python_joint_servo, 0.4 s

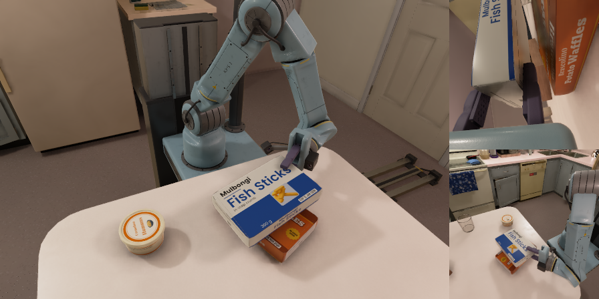R joints -12 26 27 135 136 -121 -67, 444 37 71, 50 -86 -11, -3 11 -99, 35. Torso joints 428. Camera 802 -299 519, -70 36 -62, 44 90 3
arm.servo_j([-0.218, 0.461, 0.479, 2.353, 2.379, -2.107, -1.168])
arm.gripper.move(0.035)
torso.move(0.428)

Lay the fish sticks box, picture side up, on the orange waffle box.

arm.servo_j([-0.265, 0.488, 0.452, 2.353, 2.415, -2.126, -1.116])
arm.gripper.move(0.030)
